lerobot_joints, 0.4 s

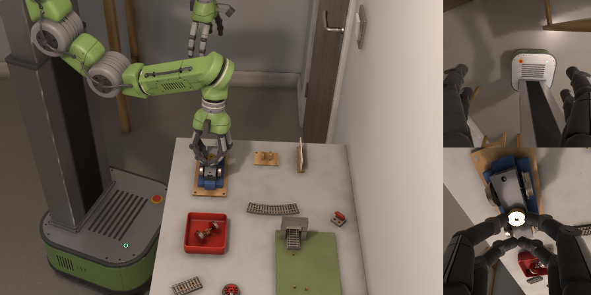R joints -3 4 37 71 109 145 116, 530 -226 76, 1 -21 -98, 100 7 0, 19, tips 18 -17 147, 18 17 147, -18 7 143, -18 -6 143. L joints -6 -59 93 82 111 158 -153, 350 169 160, 0 0 -100, 0 -100 0, 126, tips 18 74 147, 18 -74 147, -18 -74 147, -18 74 147. Torso joints 776. Base. Camera 982 -1266 1148, -28 69 -67, 93 38 1
{"right_j1.pos": -3.0, "right_j2.pos": 3.9, "right_j3.pos": 37.1, "right_j4.pos": 71.1, "right_j5.pos": 109.4, "right_j6.pos": 145.1, "right_j7.pos": 116.3, "right_grip.pos": 15, "right_thumb_x.pos": 18.2, "right_thumb_y.pos": -17.2, "right_thumb_z.pos": 146.8, "right_index_x.pos": 18.4, "right_index_y.pos": 17.3, "right_index_z.pos": 146.5, "right_middle_x.pos": -18.4, "right_middle_y.pos": 7.2, "right_middle_z.pos": 142.9, "right_ring_x.pos": -18.4, "right_ring_y.pos": -6.4, "right_ring_z.pos": 142.5, "left_j1.pos": -6.1, "left_j2.pos": -58.9, "left_j3.pos": 93.4, "left_j4.pos": 82.1, "left_j5.pos": 110.8, "left_j6.pos": 158.5, "left_j7.pos": -153.2, "left_grip.pos": 100, "left_thumb_x.pos": 18.4, "left_thumb_y.pos": 74.0, "left_thumb_z.pos": 146.6, "left_index_x.pos": 18.4, "left_index_y.pos": -74.1, "left_index_z.pos": 146.5, "left_middle_x.pos": -18.4, "left_middle_y.pos": -74.1, "left_middle_z.pos": 146.5, "left_ring_x.pos": -18.4, "left_ring_y.pos": 74.1, "left_ring_z.pos": 146.5, "t1.pos": 776.4, "forward.pos": 0.0, "left.pos": 0.0, "turn_left.pos": 0.0}

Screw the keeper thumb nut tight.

{"right_j1.pos": -1.5, "right_j2.pos": 9.9, "right_j3.pos": 34.9, "right_j4.pos": 65.2, "right_j5.pos": 95.6, "right_j6.pos": 165.2, "right_j7.pos": 147.5, "right_grip.pos": 3, "right_thumb_x.pos": 18.4, "right_thumb_y.pos": -7.0, "right_thumb_z.pos": 142.9, "right_index_x.pos": 18.4, "right_index_y.pos": 2.6, "right_index_z.pos": 140.7, "right_middle_x.pos": -18.4, "right_middle_y.pos": 5.4, "right_middle_z.pos": 142.3, "right_ring_x.pos": -18.4, "right_ring_y.pos": -4.7, "right_ring_z.pos": 141.6, "left_j1.pos": -6.0, "left_j2.pos": -59.0, "left_j3.pos": 93.4, "left_j4.pos": 82.2, "left_j5.pos": 110.8, "left_j6.pos": 158.5, "left_j7.pos": -153.2, "left_grip.pos": 100, "left_thumb_x.pos": 18.4, "left_thumb_y.pos": 74.0, "left_thumb_z.pos": 146.6, "left_index_x.pos": 18.4, "left_index_y.pos": -74.1, "left_index_z.pos": 146.5, "left_middle_x.pos": -18.4, "left_middle_y.pos": -74.1, "left_middle_z.pos": 146.5, "left_ring_x.pos": -18.4, "left_ring_y.pos": 74.1, "left_ring_z.pos": 146.5, "t1.pos": 776.4, "forward.pos": 0.1, "left.pos": 0.2, "turn_left.pos": 0.0}
